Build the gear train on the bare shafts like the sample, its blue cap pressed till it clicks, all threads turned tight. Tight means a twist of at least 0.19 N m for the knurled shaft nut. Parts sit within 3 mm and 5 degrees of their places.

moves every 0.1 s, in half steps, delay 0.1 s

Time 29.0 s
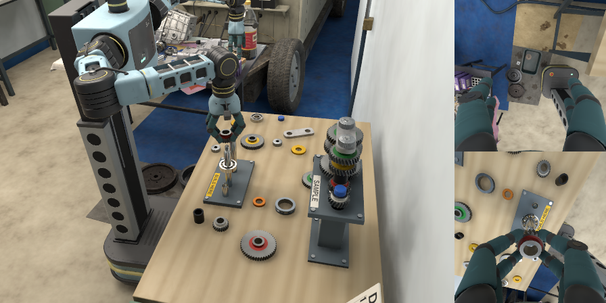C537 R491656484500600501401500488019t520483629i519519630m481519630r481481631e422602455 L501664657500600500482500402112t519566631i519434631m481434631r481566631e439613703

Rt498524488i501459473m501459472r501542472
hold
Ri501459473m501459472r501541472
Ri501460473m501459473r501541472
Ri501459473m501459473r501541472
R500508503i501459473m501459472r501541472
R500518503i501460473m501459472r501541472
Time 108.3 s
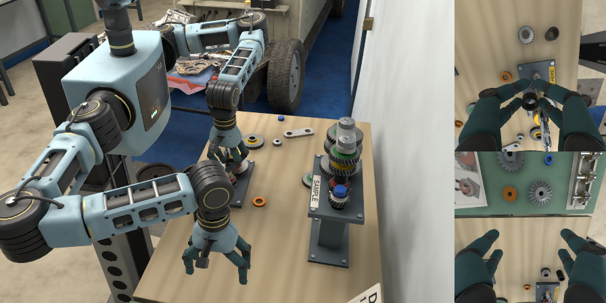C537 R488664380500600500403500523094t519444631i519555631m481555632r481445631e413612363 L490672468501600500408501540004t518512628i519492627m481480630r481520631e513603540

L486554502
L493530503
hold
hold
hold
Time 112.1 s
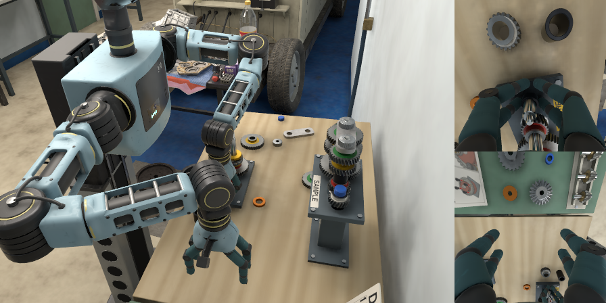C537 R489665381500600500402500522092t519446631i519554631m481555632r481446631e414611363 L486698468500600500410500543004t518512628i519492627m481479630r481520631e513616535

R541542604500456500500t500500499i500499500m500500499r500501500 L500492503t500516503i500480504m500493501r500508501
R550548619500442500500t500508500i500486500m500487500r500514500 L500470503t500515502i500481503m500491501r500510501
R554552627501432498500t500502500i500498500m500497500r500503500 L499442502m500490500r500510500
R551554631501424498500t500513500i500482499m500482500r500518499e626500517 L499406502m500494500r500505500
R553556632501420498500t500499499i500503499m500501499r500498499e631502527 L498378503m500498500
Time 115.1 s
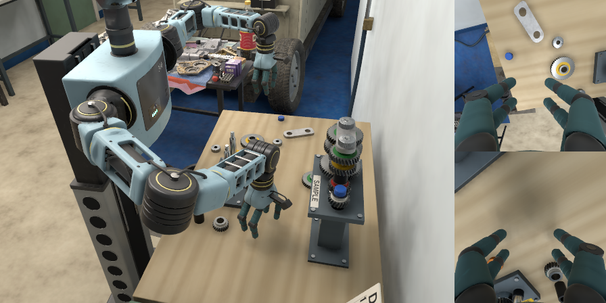C537 R513694438499600500431499428072t519456631i519544631m481544631r481456631e468618380 L525663569500600499456499410043t518530631i519470631m481470631r481530631e462611614

hold
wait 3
R497498498
R495498496 L498498496
hold
R495498496
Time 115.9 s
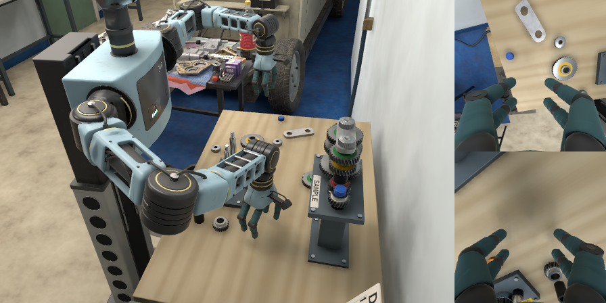C537 R513694438499600500431499428072t519456631i519544631m481544631r481456631e468617380 L525664570501600500457500410043t518530631i519470631m481470631r481530631e462611614

hold
hold
hold
B498500500
B489500500
B474499500
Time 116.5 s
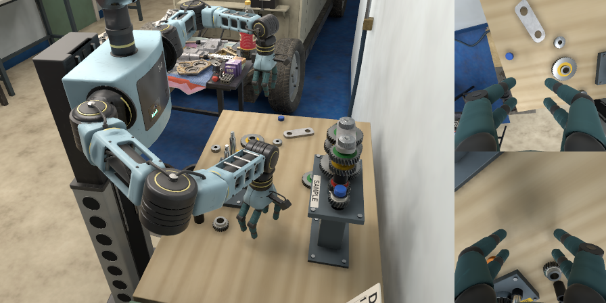C537 R512694437499600500431499428072t519456631i519544631m481544631r481456631e468617379 L525664570500600500457500410043t518530631i519470631m481470631r481530631e462611614

B458498500
B450497500
B452498500
B463498500
B480499500
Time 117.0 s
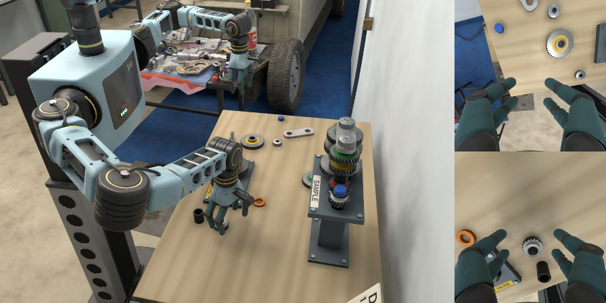C537 R489693441500600500431500428072t519456631i519544631m481544631r481456631e448617382 L501663573501600500457500410043t518530631i519470631m481470631r481530631e441611617

L515506496
hold
hold
hold
hold
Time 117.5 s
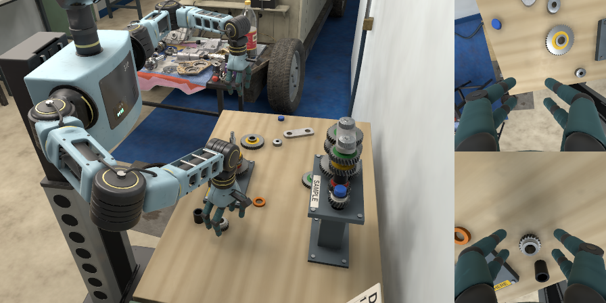C537 R489694441499600500431499428072t519456631i519544631m481544631r481456631e444617383 L502665573500600500457500410043t518530631i519470631m481470631r481530631e438611617

hold
hold
hold
R499520502t500508500i500492500m500492500r500508500
R493536503501500498500t500512500i500488500m500488500r500511500
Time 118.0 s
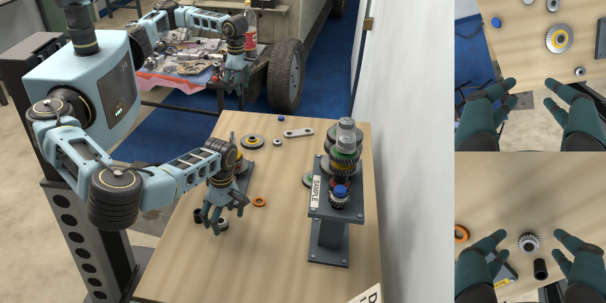C537 R488694441499600500431499428072t519456631i519544631m481544631r481456631e444617383 L501664573500600500457500410043t518530631i519470631m481470631r481530631e437611617

R492546504t500512500i500488500r500511500
R493540503t500512500i500488500m500488500r500512500
R497526500t500512500i500488500m500488500r500512500
Rt500501500i500498500m500498500r500502500
Rt500503499i500494499m500494499r500506499
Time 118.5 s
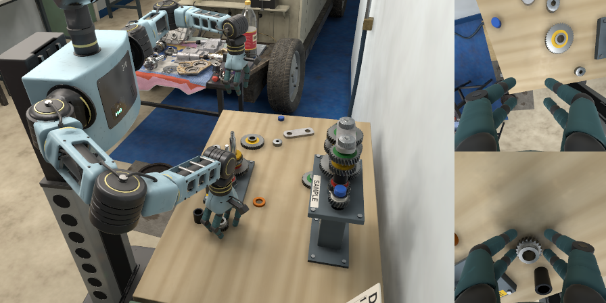C537 R488701441500600500431500428037t519474631i519527631m481528631r481471632e444621384 L500664573501600500457500410043t518530631i519470631m481470631r481530631e437611617

Rt500504498i500491497m500491497r500510497
Rt500509497i500487496m500486496r500514496
Rt500507498
Rt500507499i500491498m500485496r500516496
hold
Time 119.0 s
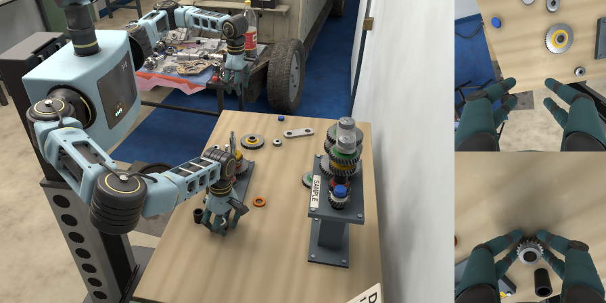C537 R488702441500600500431500428020t519480629i519517628m481526631r481473631e444621384 L500664573500600500457500410043t518530631i519470631m481470631r481530631e437611617

hold
hold
Rt500493503i500510504m500496501r500504501
Rm500495501r500505501
R497484500t500494502m500494500r500506500
R498468503500502500500m500492499r500508499
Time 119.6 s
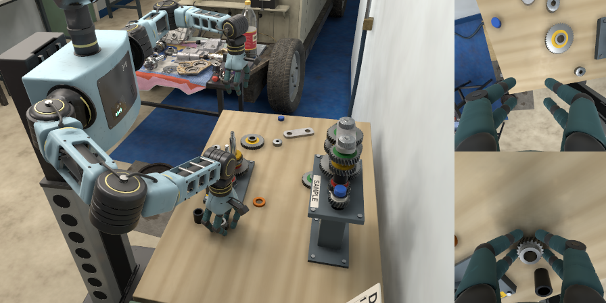C537 R488701441500600500431500428021t519480631i519518630m481527632r481473632e444621384 L500664573501600500457500410043t518530631i519470631m481470631r481530631e437611617

R501440516500514500500m500491499r500509499
R503418534500532500500r500509498
R503414561500554500500m500491498r500509498
R505424585500572500500m500498499r500501499
R506440601500580500500m500502500r500498500
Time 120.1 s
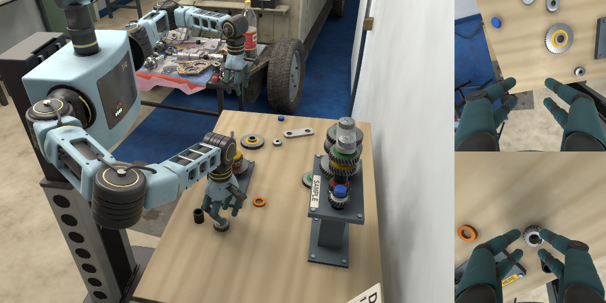C537 R488691446500600500422500438028t519478631i519522631m481519631r481481631e446617385 L500664573501600500457500410043t518530631i519470631m481470631r481530631e437611617

R507456606500580500500r500496501e562486574
R505474592500564500500m500503501e551494566
R503492571500544500500m500502500r500498500e537500554
R501500543e521504532
R499504522
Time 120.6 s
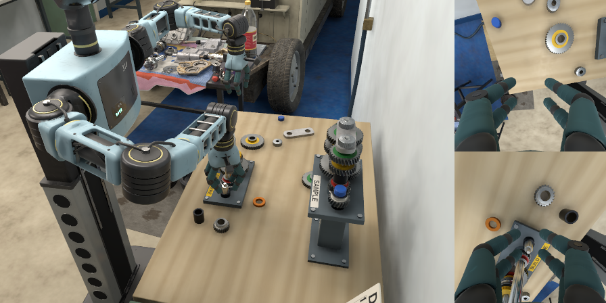C537 R490682464500600499402500481028t519478631i519522631m481521631r481478631e456615397 L501664573500600500457500410043t518530631i519470631m481470631r481530631e437611617

hold
hold
hold
R495504479t500494500i500506500m500506500r500494500
R491508454t500482500i500518500m500518500r500482500
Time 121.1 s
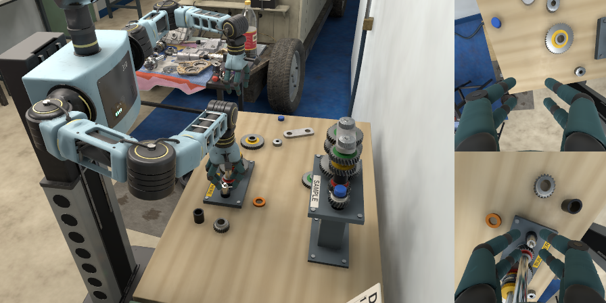C537 R490683467500600499401500485028t519478631i519522631m481522631r481478631e458616399 L500664573500600500457500410043t518530631i519470631m481470631r481530631e437611617

R488516417503502500500t500479500i500522500m500521500r500479500
R485524391
R484532375m500510500
R481536376
R486540399m500502500
